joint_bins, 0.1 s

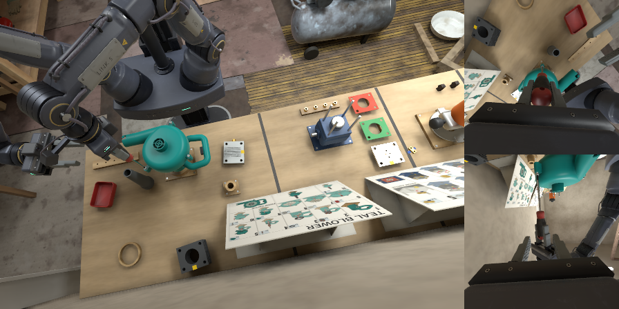R joints 52 22 27 106 54 83 -129, 405 -196 336, 18 98 -7, -98 18 -1, 45. L joints -46 42 -6 64 -11 88 170, 429 -70 343, 1 0 -100, -80 -61 0, 31. Torso joints 526. Base. Camera 714 242 888, -36 -3 -93, 19 98 -10

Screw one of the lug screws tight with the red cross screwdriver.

128 128 128 128 128 128 128 105 130 129 132 127 125 129 109 0 128 128 128 128
